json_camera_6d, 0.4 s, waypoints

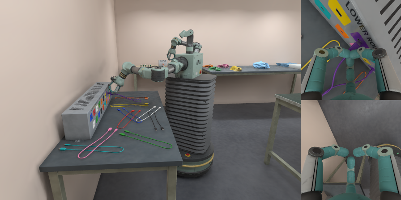R 234 -488 2277, -22 80 55, 58 56 -59, 13, tips 0 -14 133, 12 7 133, -12 7 133. L -306 -57 1472, -57 80 20, -82 -56 -9, 0, tips 0 4 132, 7 -5 133, -6 -5 133. Base. Camera 487, -2 -95 -30
{"right": {"position": [0.234, -0.488, 2.277], "rotation": [0.783, -0.196, 0.590, 0.583, 0.562, -0.586], "gripper": 0.013, "thumb": [0.000, -0.014, 0.133], "index": [0.012, 0.007, 0.133], "middle": [-0.012, 0.007, 0.133]}, "left": {"position": [-0.306, -0.057, 1.472], "rotation": [-0.039, 0.215, -0.976, -0.822, -0.562, -0.091], "gripper": 0.000, "thumb": [0.000, 0.004, 0.132], "index": [0.007, -0.005, 0.133], "middle": [-0.006, -0.005, 0.133]}, "base": [0.000, 0.000, 0.000]}

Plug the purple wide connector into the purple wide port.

{"right": {"position": [0.233, -0.488, 2.277], "rotation": [0.783, -0.197, 0.590, 0.583, 0.562, -0.587], "gripper": 0.012, "thumb": [0.000, -0.015, 0.133], "index": [0.012, 0.007, 0.132], "middle": [-0.012, 0.007, 0.132]}, "left": {"position": [-0.312, -0.057, 1.472], "rotation": [-0.039, 0.211, -0.977, -0.815, -0.572, -0.092], "gripper": 0.009, "thumb": [0.000, -0.005, 0.123], "index": [-0.014, 0.008, 0.116], "middle": [0.014, 0.008, 0.116]}, "base": [-0.001, 0.000, 0.001]}
